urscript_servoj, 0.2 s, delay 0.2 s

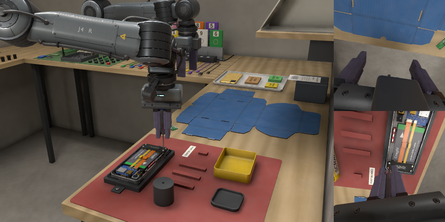R joints 22 12 -33 72 -78 -68 -4, 423 -112 76, -1 0 -100, -94 -34 1, 12. L joints -17 -1 2 114 1 -97 -3, 330 260 140, 0 0 -100, 0 -100 0, 94. Torso joints 707. Base. Camera 765 -754 426, -42 83 -37, 89 45 -2
servoj([0.3805, 0.2025, -0.5813, 1.2563, -1.3584, -1.1950, -0.0754]) # right
rq_move(223) # right
servoj([-0.3043, -0.0122, 0.0422, 1.9983, 0.0114, -1.6942, -0.0554]) # left
rq_move(0) # left
set_torso([0.707])
set_base([0.000, 0.000, 0.0000])

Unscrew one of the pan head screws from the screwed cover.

servoj([0.3799, 0.2096, -0.5917, 1.2529, -1.3362, -1.1846, -0.0936]) # right
rq_move(255) # right
